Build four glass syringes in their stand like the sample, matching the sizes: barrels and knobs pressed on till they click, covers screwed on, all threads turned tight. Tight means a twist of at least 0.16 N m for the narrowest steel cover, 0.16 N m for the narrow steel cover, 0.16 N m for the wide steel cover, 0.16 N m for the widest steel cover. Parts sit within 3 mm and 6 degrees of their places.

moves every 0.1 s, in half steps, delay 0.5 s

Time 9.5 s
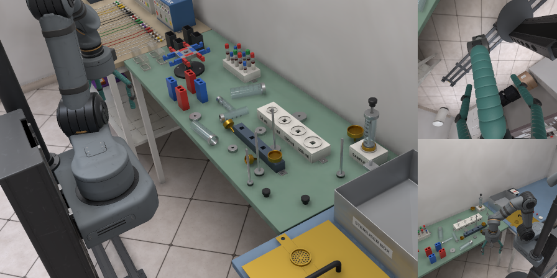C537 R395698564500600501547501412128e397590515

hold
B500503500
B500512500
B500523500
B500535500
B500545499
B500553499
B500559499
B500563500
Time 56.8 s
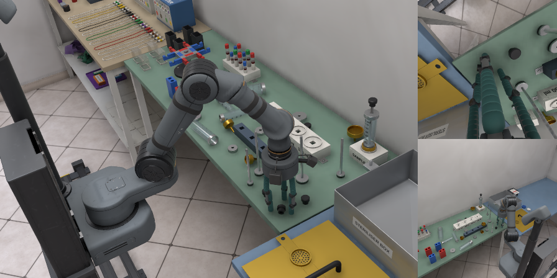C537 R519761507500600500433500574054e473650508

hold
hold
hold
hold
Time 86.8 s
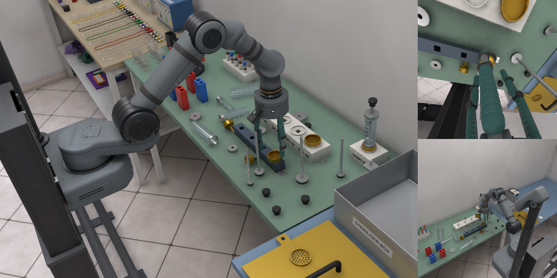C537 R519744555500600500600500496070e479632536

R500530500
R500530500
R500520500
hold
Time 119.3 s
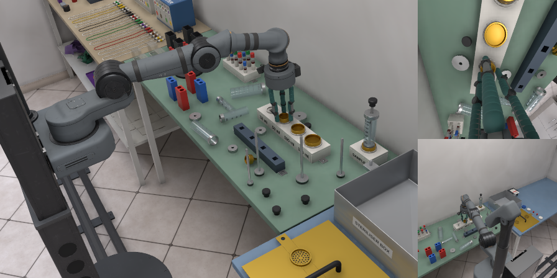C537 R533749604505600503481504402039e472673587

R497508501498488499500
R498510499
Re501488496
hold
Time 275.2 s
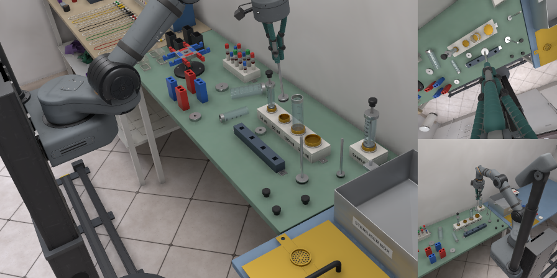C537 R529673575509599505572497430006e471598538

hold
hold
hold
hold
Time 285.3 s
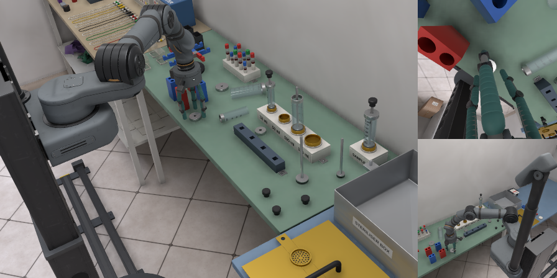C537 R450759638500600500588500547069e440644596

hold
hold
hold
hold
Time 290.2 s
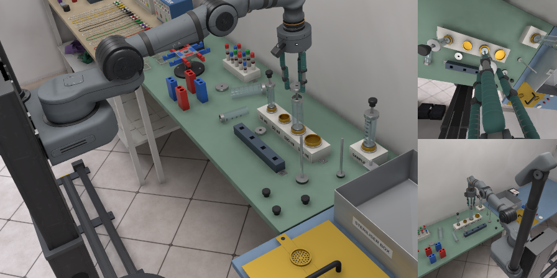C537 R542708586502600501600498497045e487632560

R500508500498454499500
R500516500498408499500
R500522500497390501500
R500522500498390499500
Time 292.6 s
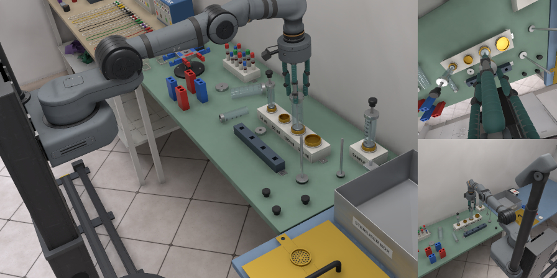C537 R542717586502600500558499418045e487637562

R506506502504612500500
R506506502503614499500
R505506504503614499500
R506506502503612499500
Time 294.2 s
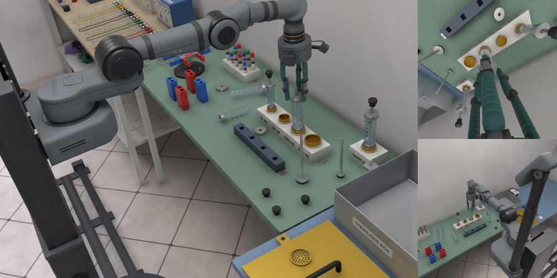C537 R542717586502600500447501585045e487642560

R500506500500500500511
hold
hold
R502500501
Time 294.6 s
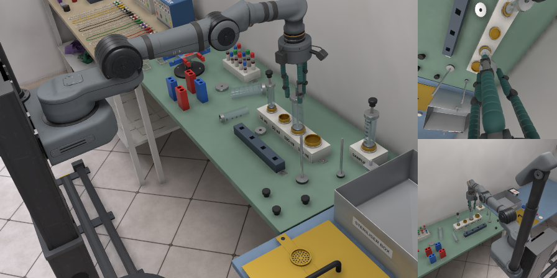C537 R542717586502600501483500599045e487643561

R500496500501494498500
R500494500501454498500
R501494498498412499500
R500496500498394499500
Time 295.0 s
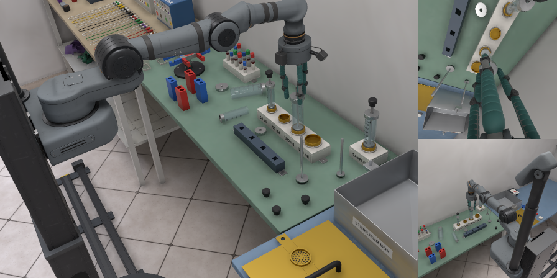C537 R542718586502600501483500599053e487644561

R499498504498390499500
R500498500498388499500
R501500498498390499500
R503500499498390499500
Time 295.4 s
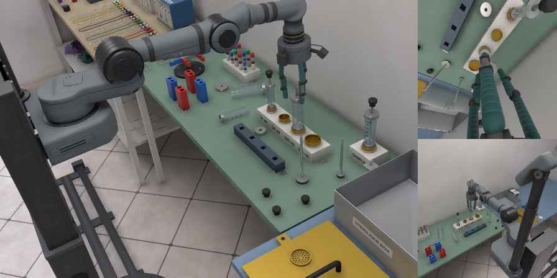C537 R542717586502600501461500592057e487644560

R500500500497390501500
R499500502498390499500
R499500502498390499500
R501500498498388499500
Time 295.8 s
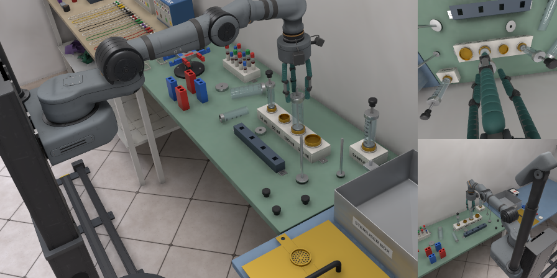C537 R542717586503600501403502524057e487638559

R501500498498390499500
R499500502498390499500
R500500500497390501500
R500500500497388501500
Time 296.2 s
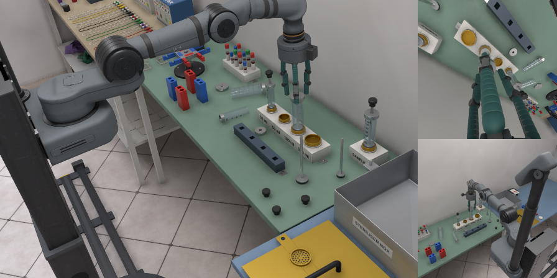C537 R542717587503600501412503453057e487637560

R500502500498390499500
R500500500498390499500
R499500497498390499500
R498500499498390499500
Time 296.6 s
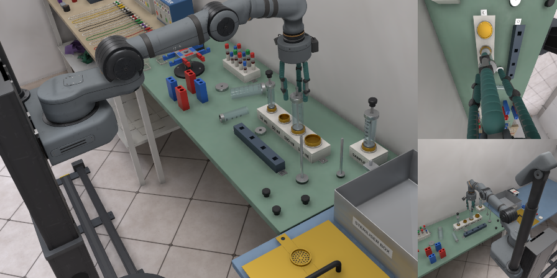C537 R542717586502600501485502401057e487637561

R500500500498390499500
R500500500498388499500
R500500500498390499500
R498500499497390501500
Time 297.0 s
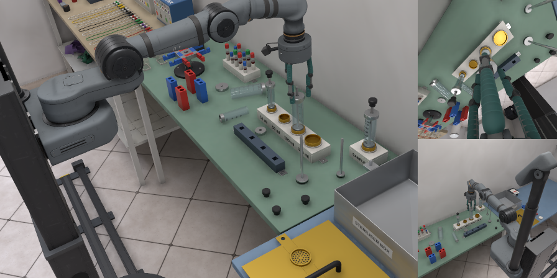C537 R542717586502600501554500416057e487637561

R498500499496390500500
R499502502498390499500
R500500500498390499500
R501500496498390499500
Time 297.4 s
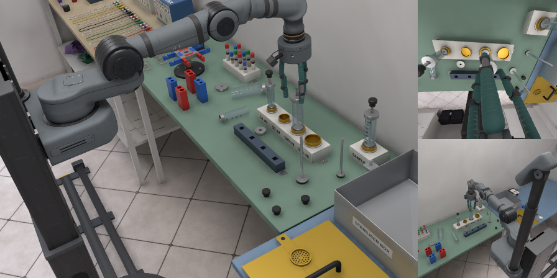C537 R542717586503600501599498484057e487636560

R500500500498396499500
R500500500498436499500
R499500502500478500500
R500500500500496500500
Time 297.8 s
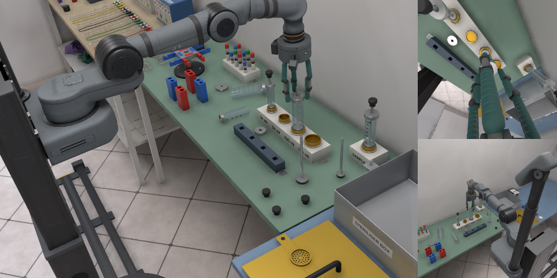C537 R542717587502600501579498561057e487637561

hold
R500500500500500500482
hold
hold
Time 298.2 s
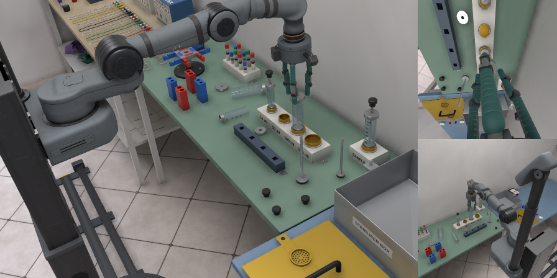C537 R542717586502600501531498595057e487636561

hold
hold
hold
hold
R499500502500500500490
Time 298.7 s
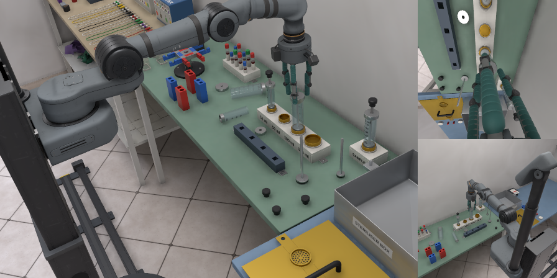C537 R542717586502600501530498595051e487636561

R499500502500508500500
R502502501500546500500
R504504501503588499500
R504504501503606499500e501506496
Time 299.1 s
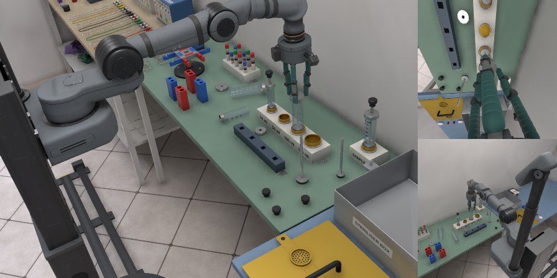C537 R542717586502600501530498595046e487636561

R504504501504610500500
R504504501504612500500
R503504503504610500500
R503504503504610500500
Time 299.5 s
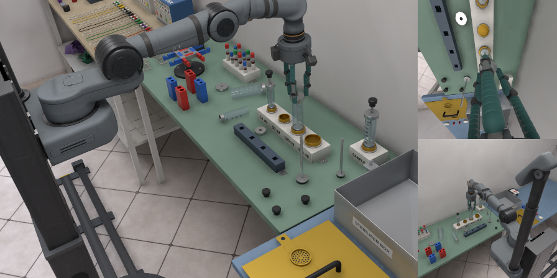C537 R542717586502600501543498590045e487637561

R503504503504610500500e502508494
R503504503504612500500
R504504501506610500500
R503504503506610500500
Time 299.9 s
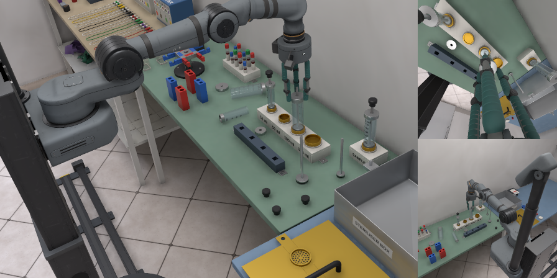C537 R542717586503600500598497521045e487637561

R503504503504610500500
R503504503504612500500e503506497
R503504503506612500500
R504504501506610500500
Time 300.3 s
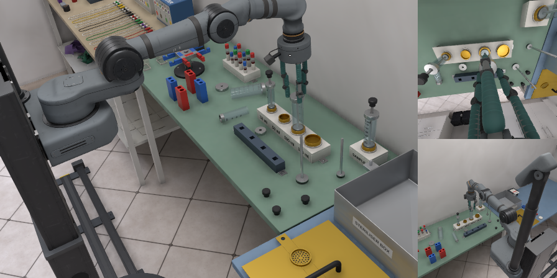C537 R542717586503600500587497451045e487637561

R503504503504612500500e502510494
R502504505504612500500
R505504504504610500500
R506504502504610500500e503516493
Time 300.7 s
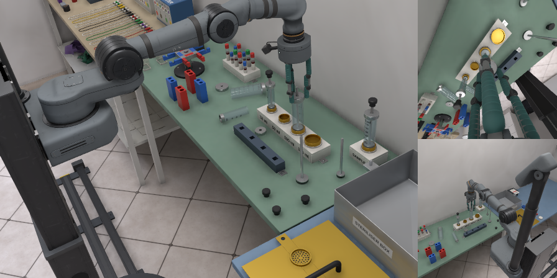C537 R542717586503600500523499403045e487638561

R505504504504612500500
R506504502504612500500e500506494
R505502504504612500500
R503502503503610499500
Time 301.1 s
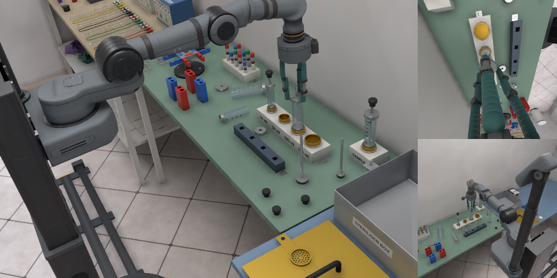C537 R542717586503600500444501417045e487639561

R504502501503610499500e502504494
R504502501503610499500
R504502501504610500500e502502494
R503502503503610499500e498496493
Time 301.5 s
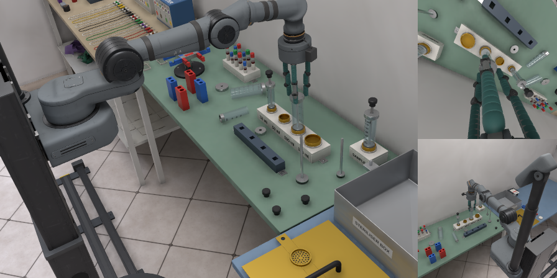C537 R542717586502600501401502485045e487641560

R503502503503602499500
R504502501503564499500
R506502502503524499500
hold
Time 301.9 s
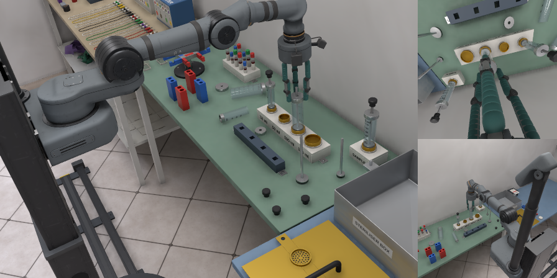C537 R542717586502600501422501562045e487642560

hold
R505502504503498499510
hold
hold
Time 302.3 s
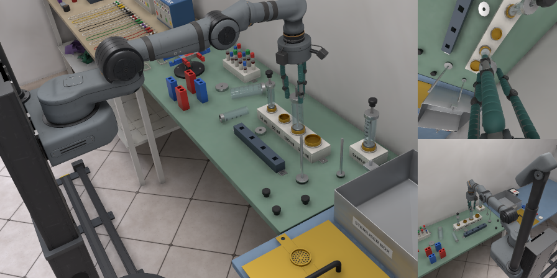C537 R542717586502600500480500598045e487642560

hold
R501498498500492500500
R501498498498454499500
R500498500498412499500
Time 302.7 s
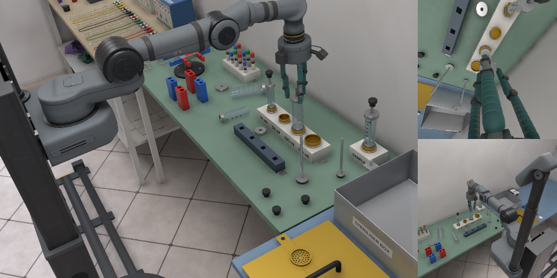C537 R542717586502600501481500598046e487642560

R497500501498394499500
R498500499498390499500
R500498500498388499500
R500500500498388499500
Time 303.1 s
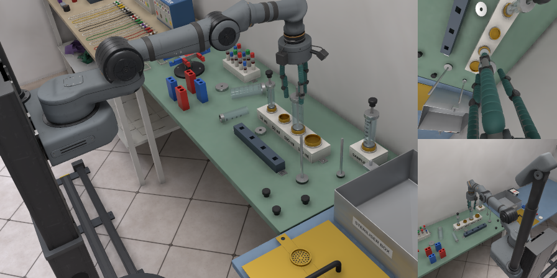C537 R542717586502600501474499596056e487642560

R500502500498390499500
R500500500496390499500
R500498500496390499500
R500498500498390499500
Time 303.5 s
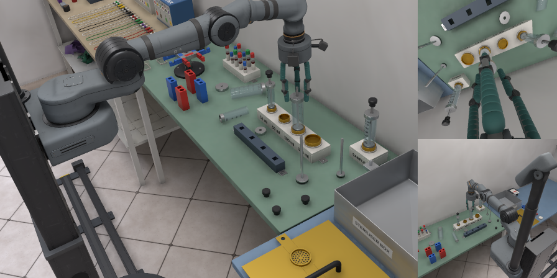C537 R542717586503600501413502549056e487638560

R501502498498390499500
R501502498498390499500
R500500500497388501500
R499500502497388501500
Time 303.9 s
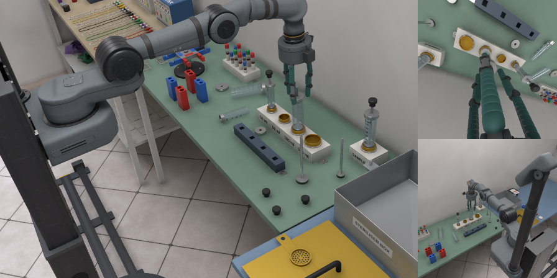C537 R542717586503600501402503479056e487637560

R499500502498390499500
R501500498498390499500
R500498496498390499500
R497500501498390499500
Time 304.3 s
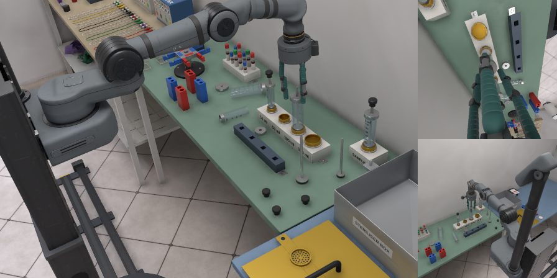C537 R542717586503600501459502409056e487637561

R499500502498390499500
R499502502496388499500
R501500498496388499500
R500500500497390501500
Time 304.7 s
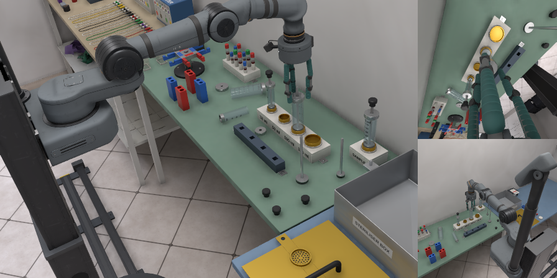C537 R542717586503600501530500405056e487637561

R501500498497390501500
R497502501498390499500
R500500500498390499500
R499498497498388499500
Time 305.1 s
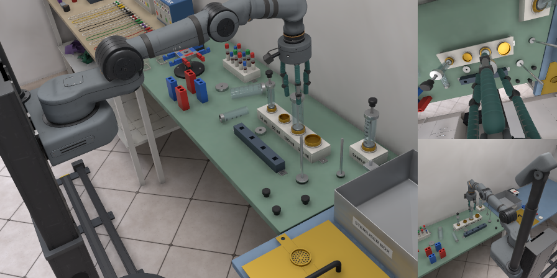C537 R542717587503600501594497467056e487636561

R499500502496390499500
R500500500496398499500
R499500502498434499500
R500500500
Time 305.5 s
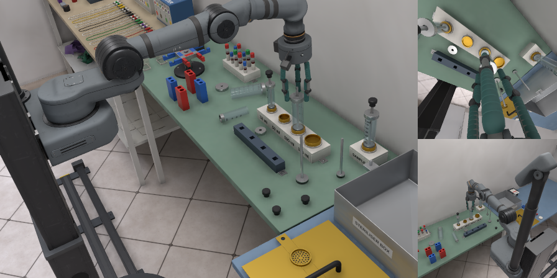C537 R542717587502600501592497538056e487637561

hold
hold
R500500500500500500483
hold
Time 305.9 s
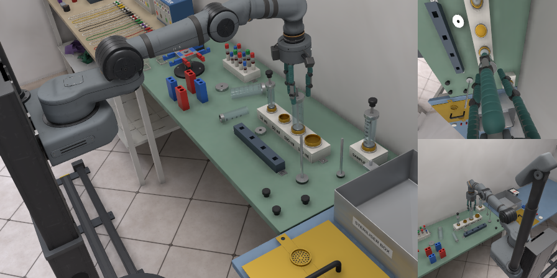C537 R542717586503600501537498593056e487636561

hold
hold
hold
hold
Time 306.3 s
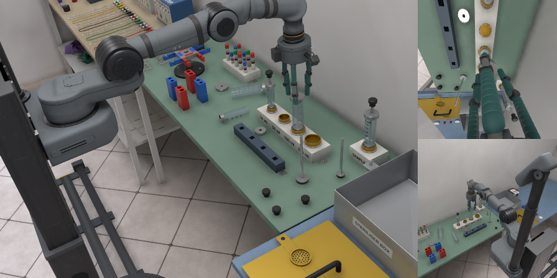C537 R542717586503600501526498596056e487636561

hold
R500500500500500500490
R500500500502508501500
R502502501502546501500
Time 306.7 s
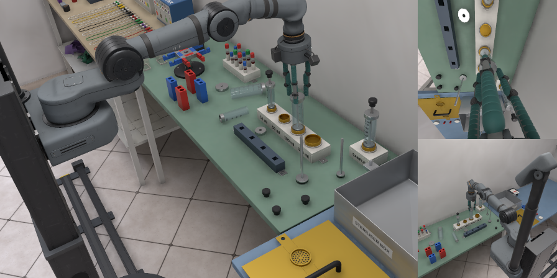C537 R542717586503600501526498597046e487636561

R501504503502588501500
R501504503503606499500e503508497
R501504503504610500500
R504504501506610500500
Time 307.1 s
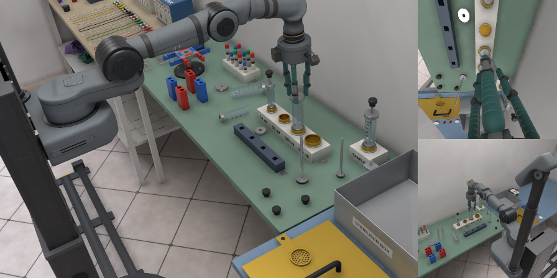C537 R542717586503600501527498596046e487636561

R503504503506612500500
R502504505504612500500
R503504503504610500500
R504504501506610500500
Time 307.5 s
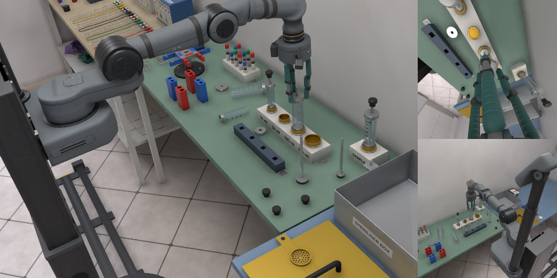C537 R542717586503600500579498562045e487638561

R503504503506612500500
R505504504504612500500e501508498
R505504504504610500500
R505504504504610500500
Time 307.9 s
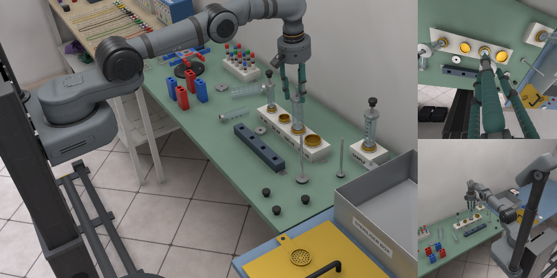C537 R542717586503600500599497484045e487637561

R505504504505610498500e502500490
R505504504505610498500
R506504502507610498500
R506504502504612500500
